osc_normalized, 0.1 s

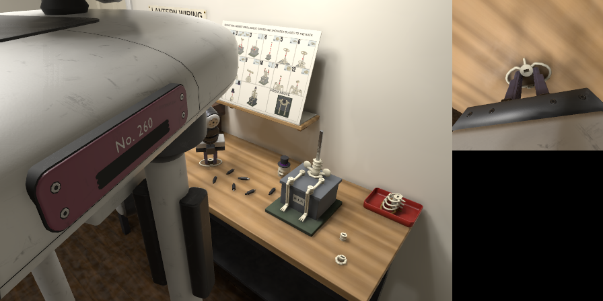R 839 122 816, 23 11 -97, 45 -89 0, 24. Base. Camera -151 -328 1482, 81 31 -50, 35 -94 -2

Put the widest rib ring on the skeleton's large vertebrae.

[-0.003, 0.001, 0.075, 0.000, 0.000, 0.000, 0.73, 0.000, 0.000, 0.000]
